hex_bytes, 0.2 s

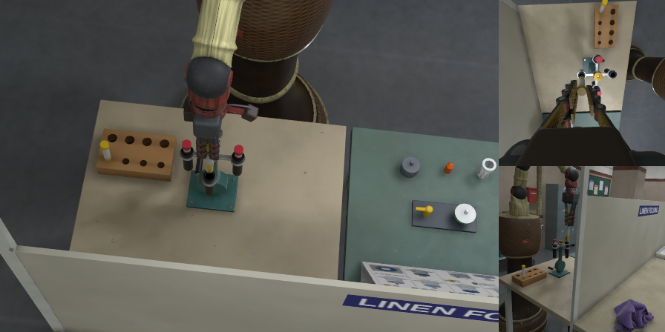R -24 1539 779, 0 100 0, 9 0 100, 19. Camera 1908, 4 90 43, 100 -4 0

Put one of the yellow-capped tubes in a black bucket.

7F3803864800800800E7E
